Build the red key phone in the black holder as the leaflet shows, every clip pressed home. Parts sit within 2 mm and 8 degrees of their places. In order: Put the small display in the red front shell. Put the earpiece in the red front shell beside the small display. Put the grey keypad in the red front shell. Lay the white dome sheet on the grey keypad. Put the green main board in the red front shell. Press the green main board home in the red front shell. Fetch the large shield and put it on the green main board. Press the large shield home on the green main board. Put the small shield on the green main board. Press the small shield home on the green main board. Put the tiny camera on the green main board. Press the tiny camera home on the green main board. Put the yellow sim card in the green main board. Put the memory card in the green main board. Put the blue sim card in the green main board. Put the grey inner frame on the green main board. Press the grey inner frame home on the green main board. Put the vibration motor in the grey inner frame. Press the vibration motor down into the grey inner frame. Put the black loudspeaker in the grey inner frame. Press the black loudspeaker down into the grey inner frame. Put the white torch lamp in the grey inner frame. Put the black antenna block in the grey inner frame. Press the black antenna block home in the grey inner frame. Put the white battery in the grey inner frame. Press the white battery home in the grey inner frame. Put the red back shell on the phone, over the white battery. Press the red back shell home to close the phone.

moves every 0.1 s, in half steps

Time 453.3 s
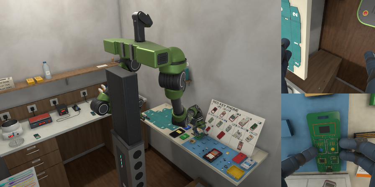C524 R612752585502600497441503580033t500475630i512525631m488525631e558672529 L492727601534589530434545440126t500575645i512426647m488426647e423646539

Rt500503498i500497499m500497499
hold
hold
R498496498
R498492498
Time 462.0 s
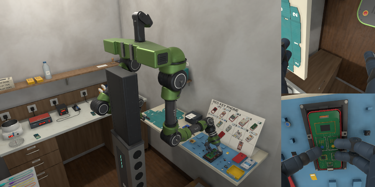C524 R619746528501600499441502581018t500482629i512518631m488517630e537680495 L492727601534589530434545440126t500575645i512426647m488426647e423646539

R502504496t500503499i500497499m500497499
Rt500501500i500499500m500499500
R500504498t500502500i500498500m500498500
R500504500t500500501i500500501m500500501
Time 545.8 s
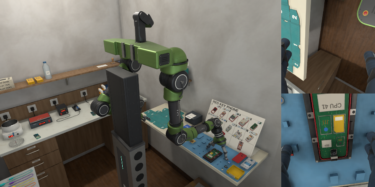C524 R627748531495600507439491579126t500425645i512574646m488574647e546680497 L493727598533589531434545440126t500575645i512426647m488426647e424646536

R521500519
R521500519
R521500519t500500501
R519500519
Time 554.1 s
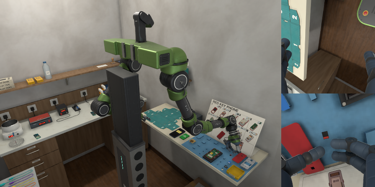C524 R655748530500600499466501594009t500486630i512512631m488512630e573673510 L493727598533589531434545440126t500575645i512426647m488426647e424646536

hold
R498500498
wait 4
R498498500
hold
hold
R490502497
R484506493
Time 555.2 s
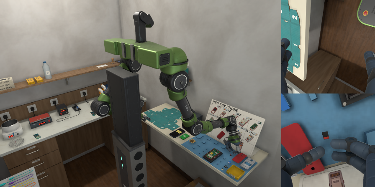C524 R654748530500600499466501594009t500486630i512512631m488512630e573673510 L493727598533589531434545440126t500575645i512426647m488426647e424646536

R482512493
R488518495
R494520498
R496520500
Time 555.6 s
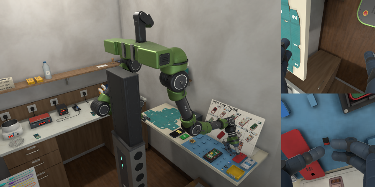C524 R653751529500600498466501594009t500486630i512512631m488512630e572673509 L493727598533589531434545440126t500575645i512426647m488426647e424646536

R498514500
R498510500
hold
hold
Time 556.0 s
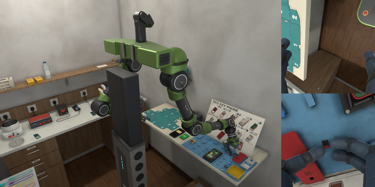C524 R652753529500600498466502594009t500486630i512512631m488512630e572673509 L493727598533589531434545440126t500575645i512426647m488426647e424646536

hold
hold
R500504500500498498500
R500508500
R500510500
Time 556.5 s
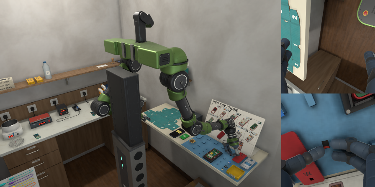C524 R653753529501600498466502594009t500486630i512512631m488512630e572673510 L493727598533589531434545440126t500575645i512426647m488426647e424646536

R498508500
R498506500500500500500
R498506500
hold
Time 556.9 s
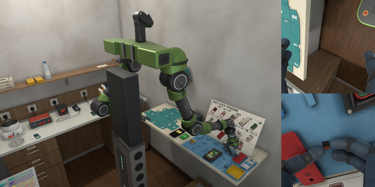C524 R653754529501600498465502594008t500487629i512512631m488512630e572673510 L493727598534589531434545440126t500575645i512426647m488426647e424646536

hold
Rt500504501i500495500m500495500
hold
Ri500495500
Rt500505500i500495499m500495500
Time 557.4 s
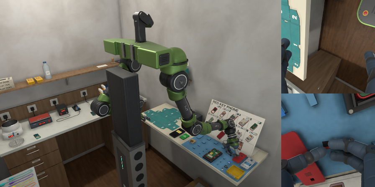C524 R653754528501600498466502594002t500489629i512508631m488508630e572673510 L493727598534589531434545440126t500575645i512426647m488426647e424646536

Rt500502500i500499500m500496500
Rt500501499i500498498m500500499
Rt500502498i500497498m500500499
Rt500503498
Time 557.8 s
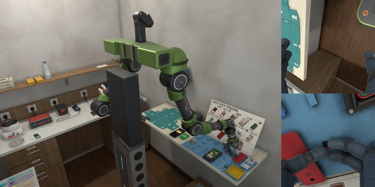C524 R653754528501600498465502594001t500489629i512508631m488506630e572673510 L493727598533589531434545440126t500575645i512426647m488426647e424646536

Rt500504499
hold
R498502502
R498496502
R498490502
R498484502
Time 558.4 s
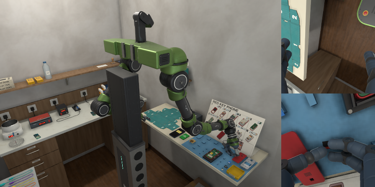C524 R653753529501600498465502594000t500490629i512508631m488506630e572673510 L493727598533589531434545440126t500575645i512426647m488426647e424646536

R498482502
hold
hold
hold
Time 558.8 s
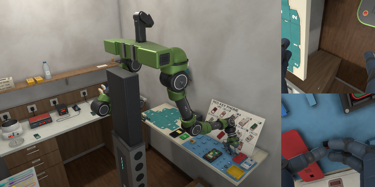C524 R653751529501600498465502594000t500490629i512509631m488506630e572673509 L493727598533589531434545440126t500575645i512426647m488426647e424646536

hold
hold
R486486501500498500500
R470472504500494500500
R437462512500486500500
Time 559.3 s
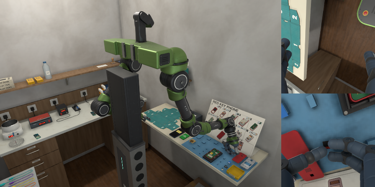C524 R651750529501600498465502594000t500490629i512509631m488506630e570674509 L493727598533589531434545440126t500575645i512426647m488426647e424646536

R407462519502478500500
R378472525502472500500
R370482527502468500500
R382494523502472500500
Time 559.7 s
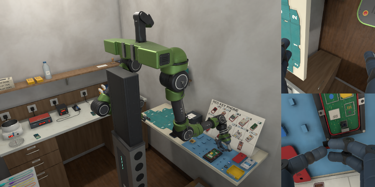C524 R636745532501600499453501588000t500490629i512509631m488506630e555678503 L493727598533589531434545440126t500575645i512426647m488426647e424646536

R407504517500478500500
R437512510500484502500
R461518508t500502499i500495498
hold
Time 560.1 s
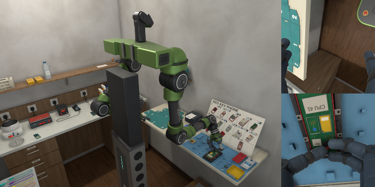C524 R624746535501600499444501583000t500490629i512509631m488506630e546680498 L493727598534589531434545440126t500575645i512426647m488426647e424646536

hold
hold
hold
hold
R498502500502498500500
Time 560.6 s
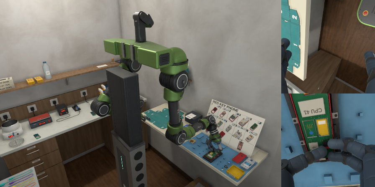C524 R623748535501600499444501583000t500490630i512508631m488506630e545680498 L493727598533589531434545440126t500575645i512426647m488426647e424646536

hold
R498504502
R500504502
hold
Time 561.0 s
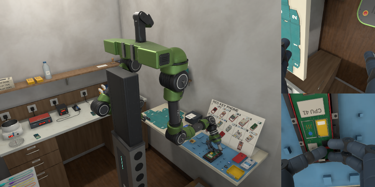C524 R623748535500600500443500582000t500490630i512508631m488506630e545680497 L493727598533589531434545440126t500575645i512426647m488426647e424646536

Rt500502499i500497498
Rt500501500i500499500
Rt500499500i500501500m500501500
Rt500498500i500503500m500503500
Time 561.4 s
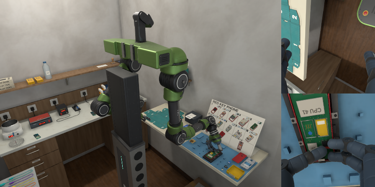C524 R623748535501600500443500582001t500489630i512508631m488506630e545680497 L493727598533589531434545440126t500575645i512426647m488426647e424646536

Rt500496500i500504500m500504500
Rt500497500
hold
Rt500501500
Rt500501500
Ri500501501
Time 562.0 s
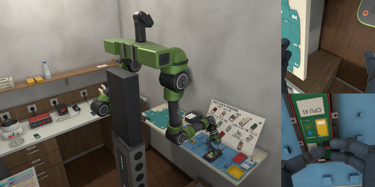C524 R623748535501600500443500582007t500487630i512512631m488510630e545680497 L493727598533589531434545440126t500575645i512426647m488426647e424646536

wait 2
R498496500
R500492498t500497500i500505500m500503500
R509484486498500498500m500504501
R522478469i500502499
R542478440496500498500t500499500
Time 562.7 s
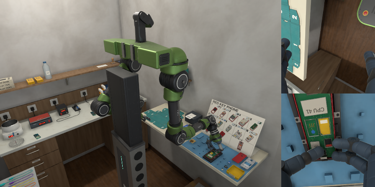C524 R624747534501600500443501582013t500484630i512516631m488513630e545680497 L493727598533589531434545440126t500575645i512426647m488426647e424646536

R557480415496500498500
R570486398496500498500m500501500
R574490392496500498500
R568498404496500498500
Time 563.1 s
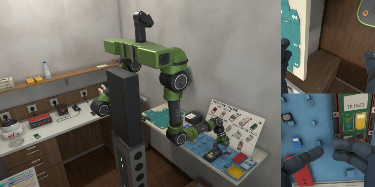C524 R634744521502600498443502582013t500484630i512515631m488514631e546680497 L493727598534589531434545440126t500575645i512426647m488426647e424646536

R555504421496500498500
R537510446
R522514465496500498500
hold
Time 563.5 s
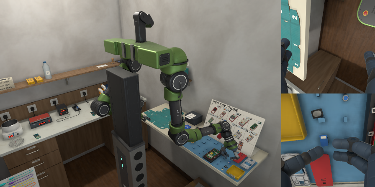C524 R641745510502600497443504582013t500484630i512515631m488514630e549680497 L493727598533589531434545440126t500575645i512426647m488426647e424646536

hold
R502502496
R500500498
hold
hold
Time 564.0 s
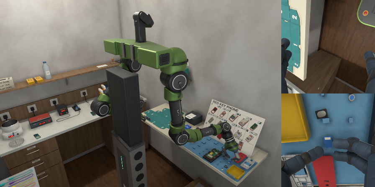C524 R642746509503600496443505582013t500484630i512515631m488514631e550680497 L493727598533589531434545440126t500575645i512426647m488426647e424646536

R498510500
R500520502
R500526502500502500500
R500524502
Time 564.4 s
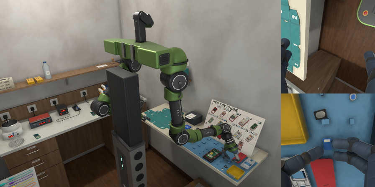C524 R642749509503600496443505582013t500484630i512515631m488514631e550679497 L493727598533589531434545440126t500575645i512426647m488426647e424646536

R500518500
R500512500
hold
hold
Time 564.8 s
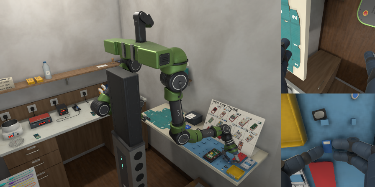C524 R642751509503600496444505582013t500484630i512515631m488514631e551679497 L493727598533589531434545440126t500575645i512426647m488426647e424646536

R498500500
hold
hold
R498502500500498500500
R498506500
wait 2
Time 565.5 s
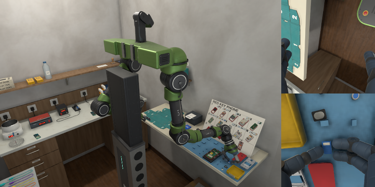C524 R642752509503600496443505582013t500484630i512515631m488514631e551679497 L493727598533589531434545440126t500575645i512426647m488426647e424646536

hold
hold
Rt500505500i500495500m500495500
hold
Rt500505500i500495500m500495500
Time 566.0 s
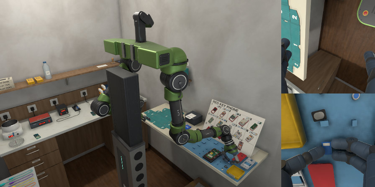C524 R642752509503600496443505582007t500487630i512512631m488512631e551679497 L493727598533589531434545440126t500575645i512426647m488426647e424646536

Rt500505500i500494500m500499500
Rt500505500i500494500
Rt500506500i500500499
Rt500502497i500498498m500497498
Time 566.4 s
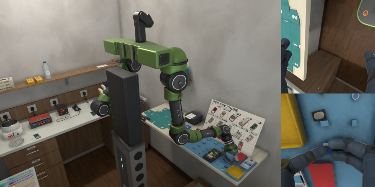C524 R642752509503600496443505582003t500490631i512509632m488512631e551679497 L493727598533589531434545440126t500575645i512426647m488426647e424646536

Rt500503497
hold
Rt500503498
R500498500
R500494500
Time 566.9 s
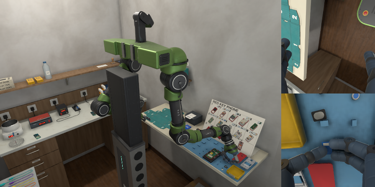C524 R642752509503600496443505582003t500490630i512510631m488511631e551679497 L493727598533589531434545440126t500575645i512426647m488426647e424646536

R500490500
R500484500
R498484500
hold
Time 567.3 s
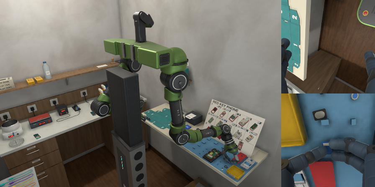C524 R642750509503600496443505582003t500490630i512510631m488511631e550679497 L493727598533589531434545440126t500575645i512426647m488426647e424646536

hold
hold
hold
R487494509
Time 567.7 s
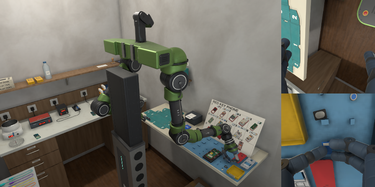C524 R642749509503600496443505582003t500490630i512510631m488511631e550679497 L493727598533589531434545440126t500575645i512426647m488426647e424646536

R473490520500498500500
R448486537
R427486552500498498500
R410488563498498498500
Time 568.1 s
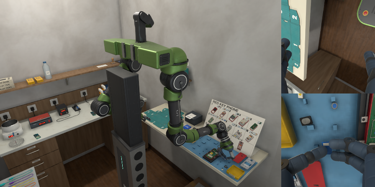C524 R634748515503600496442506581003t500490630i512510631m488511631e546680496 L493727598533589531434545440126t500575645i512426647m488426647e424646536

R406490565
R419494557
R437500546500498500500
R456504532
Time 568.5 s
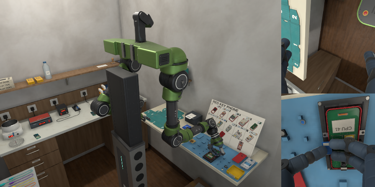C524 R622747523505600495442507581003t500490630i512510631m488511631e539680493 L493727598533589531434545440126t500575645i512426647m488426647e424646536

R471508522
hold
hold
hold
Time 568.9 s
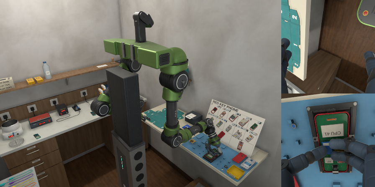C524 R619748525504600495441507581003t500490630i512510631m488511631e538680492 L493727598533589531434545440126t500575645i512426647m488426647e424646536

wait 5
R500500502
hold
hold
R500500500
hold
hold
R500502500
R500504500498500498500
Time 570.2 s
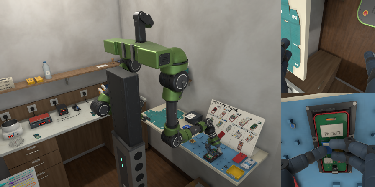C524 R619748525504600495441506581003t500490630i512510631m488511631e538680492 L493727598533589531434545440126t500575645i512426647m488426647e424646536

hold
hold
Rt500501498i500499499m500498499
Rt500498499i500501500m500501500
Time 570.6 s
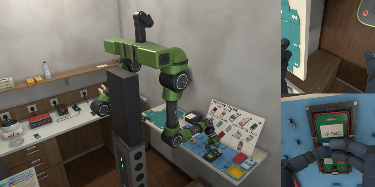C524 R619748525505600494441508581003t500490630i512510630m488511631e538680492 L493727598533589531434545440126t500575645i512426647m488426647e424646536

Rt500496500i500503500m500502500
Rt500496500i500504500m500503500
hold
hold
hold
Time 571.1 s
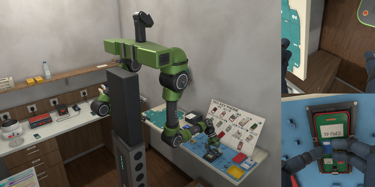C524 R619748525505600494441508581011t500486629i512514630m488514631e538680492 L493727598533589531434545440126t500575645i512426647m488426647e424646536

hold
R498496500
R502492498t500495500i500504500m500504500
R514486493t500487500i500513500m500513500
R535484484t500482500i500518500m500518500
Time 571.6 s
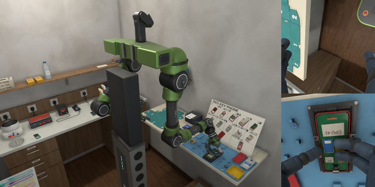C524 R620747525505600494441508581025t500478629i512520631m488520631e538680492 L493727598533589531434545440126t500575645i512426647m488426647e424646536

R566482472502500502500
R594484461
R619486451502500502500i500503500m500503500
R633490446502500502500
